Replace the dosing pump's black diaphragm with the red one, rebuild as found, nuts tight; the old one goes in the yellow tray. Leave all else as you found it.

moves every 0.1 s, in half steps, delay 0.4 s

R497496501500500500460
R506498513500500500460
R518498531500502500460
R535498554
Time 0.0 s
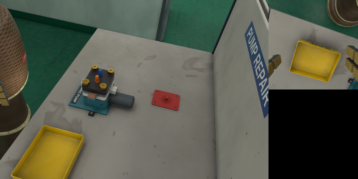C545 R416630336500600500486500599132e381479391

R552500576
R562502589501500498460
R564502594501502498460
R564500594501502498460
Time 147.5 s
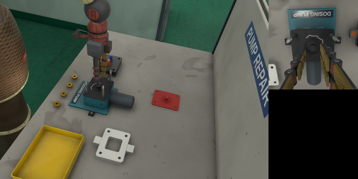C545 R477651414500600500522500598032e419495427

R498508499
R498520499498502499500
R497520501
R497512501500500500500
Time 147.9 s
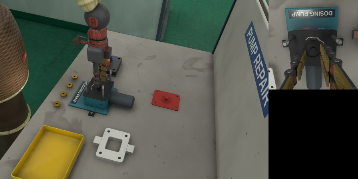C545 R477655414500600500522500598032e421498427

R497510501
R496508500
R497504501
hold
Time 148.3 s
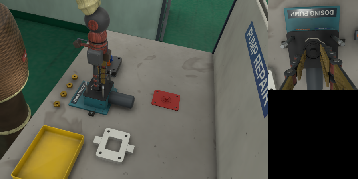C545 R477659414500600500523500597032e423500426

hold
R499496502500500500475
hold
R497496501
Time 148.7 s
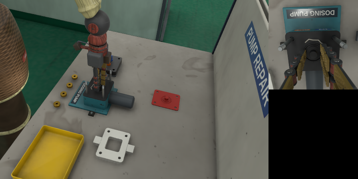C545 R477661414500600500523500597032e424502426

hold
hold
hold
hold
hold
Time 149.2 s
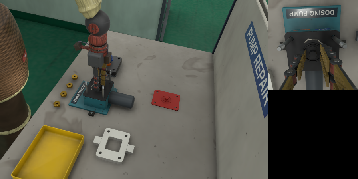C545 R477661414500600500523500597032e424502426

hold
hold
hold
hold
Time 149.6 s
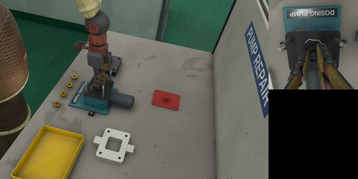C545 R477661414500600500523500597016e424502426

hold
hold
R499476502
R499456502
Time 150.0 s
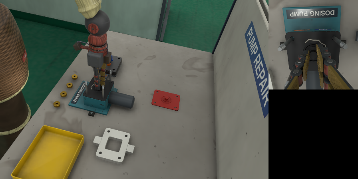C545 R477661414500600500522500597015e424502426

R497434501
R498422499
R500418500
R498424499
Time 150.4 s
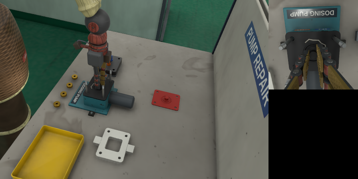C545 R477659414500600500523500597015e424501426

R492438486
R486454471
R472476446500500500500
R465490426
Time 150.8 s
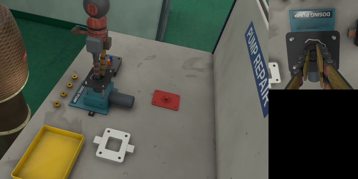C545 R477642414500600500523500597015e414489428

R457496408
R453496400
R451496399
R451498401
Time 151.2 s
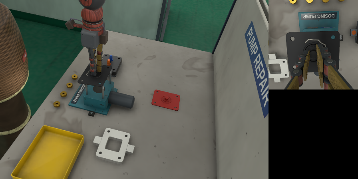C545 R472636404500600500523500597015e409485424

R453498402
R453498400
R453498400497498501500
R453502400
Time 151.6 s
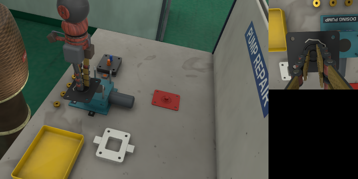C545 R463636382500600501523499597015e404485413

R454514404
R456528410
R461550420
R468568434
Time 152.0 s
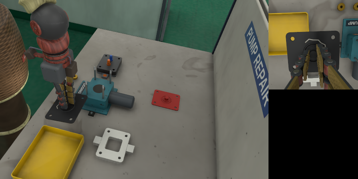C545 R455636364500600501522499598015e401486405

R476584456
R485588473
R491574490
R496550499
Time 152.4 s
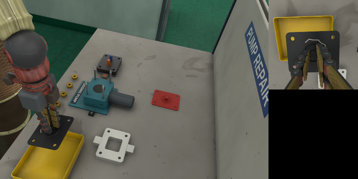C545 R446647343500600501522499598015e400495390

R499524502
hold
hold
hold
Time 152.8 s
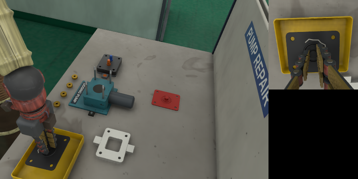C545 R444662339500600500522500598015e404506382

R497516503
R497536503
R496548505
R497544501
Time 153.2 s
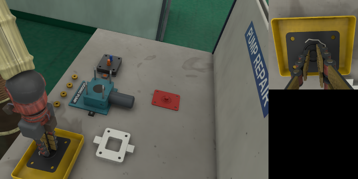C545 R444664339500600500522500598015e404507382

R497534501
R497522503
R497508503
hold
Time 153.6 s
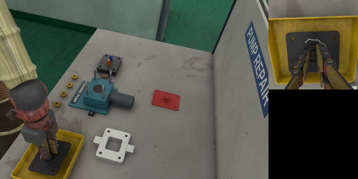C545 R444672339500600500522500598015e406512380

hold
R497498501501500498513
hold
hold
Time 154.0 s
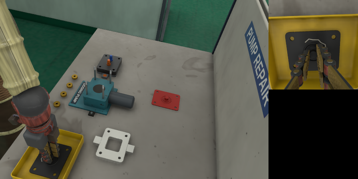C545 R444676339500600500522500598015e408516378

hold
hold
hold
hold
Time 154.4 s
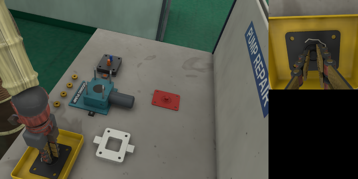C545 R444676340500600500522500598015e408516378

hold
R499492502
R499476502
R497456501
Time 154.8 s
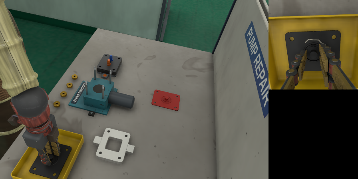C545 R444676339500600500522500598028e408516378

R497440501
R500434504500498500504
R521440517500486500500
R543452534500474500500
R568466552499468502500
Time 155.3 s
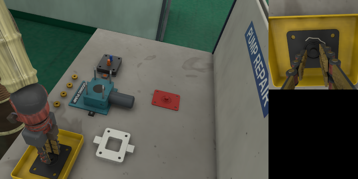C545 R444672339500600500522500598028e407513379

R583476563500466500500
R590484566502466501500
R590490566502468501500
R590494567501468498500
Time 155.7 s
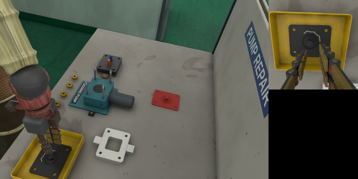C545 R450660344501600499509500600031e408504388

R589496569501466498500
R591496568501466498500
R591496568501468498500
R591496568501468498500
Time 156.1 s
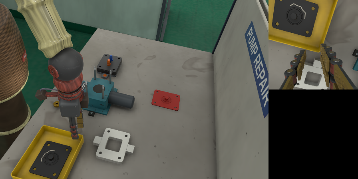C545 R467657356499600500488500599032e415505394

R591496568501468498500
R590496567501466498500
R590496567501466498500
R591496568501468498500
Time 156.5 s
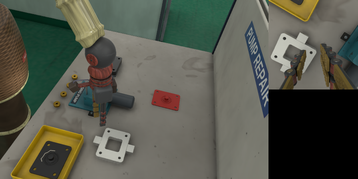C545 R489657372500600500462500593032e427510405

R591496568501468498500
R591496568501468498500
R591496568501468498500
R590498567501466498500
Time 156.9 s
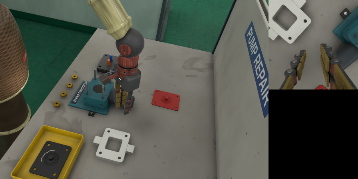C545 R508657387499600500441500581032e437517414

R590500567501466498500
R590506567501468498500
R587516564501468498500
R573532555501468496500
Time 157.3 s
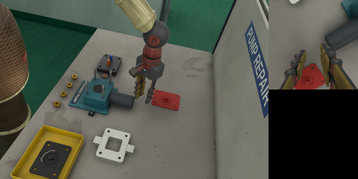C545 R528657401499600500424500564032e446528422

R556544543501468496500
R531546525501466498500
R513538511499468497500
R500520504500480496500
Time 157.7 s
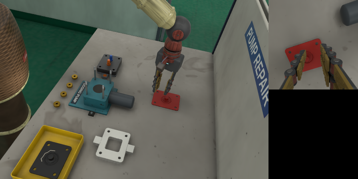C545 R547660415499600500410499544032e454546429

R497504503
R496496500501500498500
hold
hold
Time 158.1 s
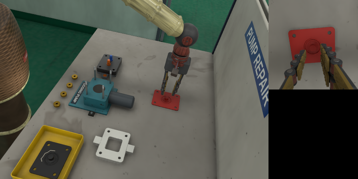C545 R553669419499600500403499525032e457558431

R496512499500502500500
R495524496
R493526497500502500500
R496514500
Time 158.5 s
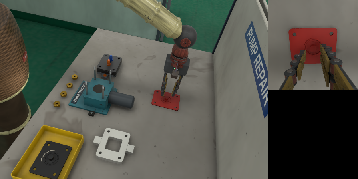C545 R554670420500600500402500522032e457558431

R496508500
R495508502
R495504502
hold
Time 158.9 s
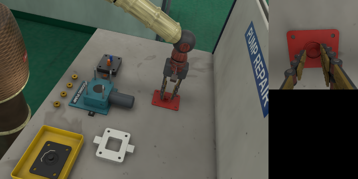C545 R554675419500600500403500523032e457563430

hold
R496494500500500500475
hold
hold
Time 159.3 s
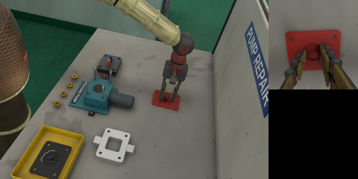C545 R553677419500600500403500523032e457564430

R495496502
hold
hold
hold
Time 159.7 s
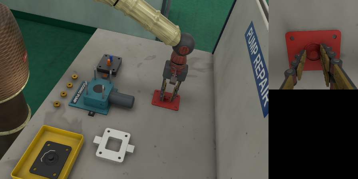C545 R554677419500600500403500523032e457565430

hold
hold
hold
hold
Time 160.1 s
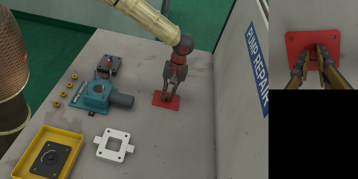C545 R554677419500600500403500523016e457565430

hold
hold
hold
R493492502
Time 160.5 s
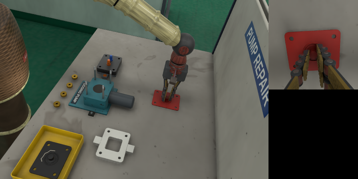C545 R554677419500600500403500523015e457565430

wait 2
R493496502
hold
R495492502
R495476502
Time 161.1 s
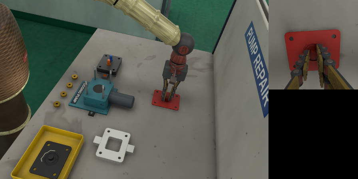C545 R553677419500600500403500523015e457563430

R495454502498502499500
R497428501498516499500
R495414502500532500500
R490406503502538501500
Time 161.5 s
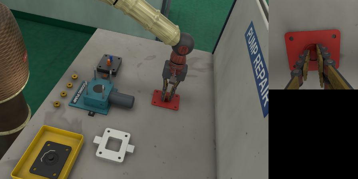C545 R553677419500600500403500523015e457562430

R485406500502540501500
R474410501499540502500
R461416500499540502500
R446426500499538502500
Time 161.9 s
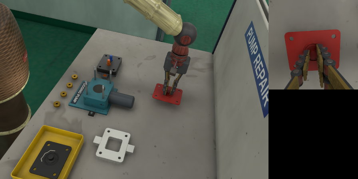C545 R553662419501600500407501537015e455548430

R432436497499538502500
R422452497500540500500
R415466497502540501500
R409480496501540503500
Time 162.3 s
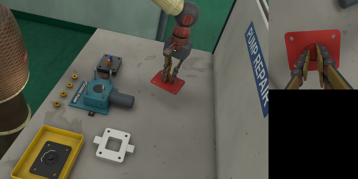C545 R547645419501600500422501562015e449529431

R409490496501538503500
R409494496499538502500
R409496496499540502500
R409496496499540502500
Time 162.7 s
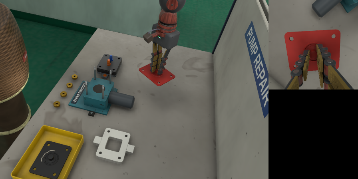C545 R533637418501600500440501580015e441514430

R407496496501538503500
R407496496501538503500
R409496496499540502500
R408498498499540502500
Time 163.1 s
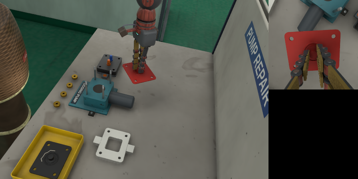C545 R512636416501600500468501595015e429500430

R411496497500538500500
R415502497502538501500
R426508497501536503500
R455520500499524502500
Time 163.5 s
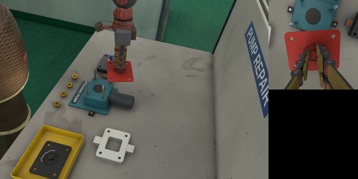C545 R496636415501600500493500600015e421493429

R483524500
R499516502
R500504500
hold
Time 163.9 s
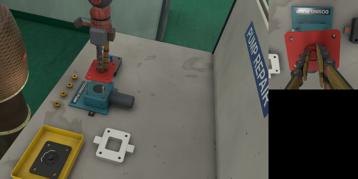C545 R478637414501600500521499598015e413487429

hold
R497500501
R499504502
R499508502
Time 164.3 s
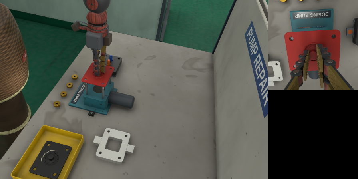C545 R477641414500600500524500597015e414489428

R500506500
R497506501
R497504501
hold
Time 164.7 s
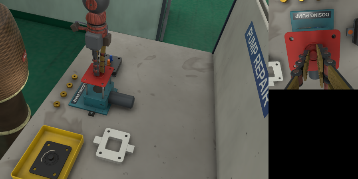C545 R477642414500600500524500597015e414490428

hold
hold
R496512500
R496530500
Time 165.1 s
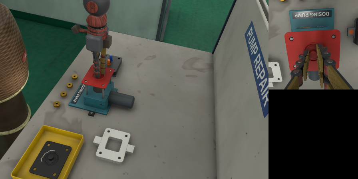C545 R477644414501600500525500597015e415490428

R497546501
R497552501
R497552501
R497544501
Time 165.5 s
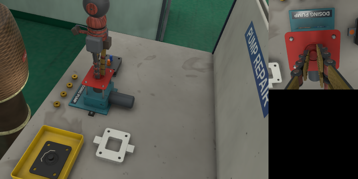C545 R477646414501600500524500597015e416491428

R497532501
R497518501
R497506501
hold
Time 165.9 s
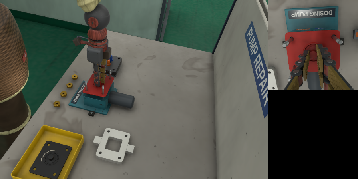C545 R477658414500600500524500597015e423500426

hold
R497500501500500500513
hold
hold
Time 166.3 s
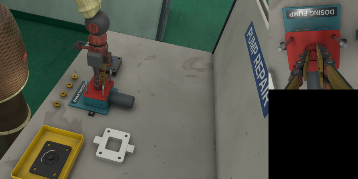C545 R477661414500600500524500597015e424502426

hold
hold
R497496501
hold
hold
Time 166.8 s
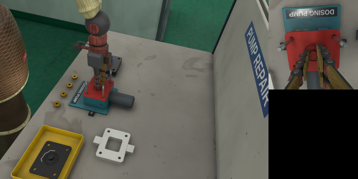C545 R477661414500600500524500597016e424502426

R497486501
R497468501
R499448502
R497432501
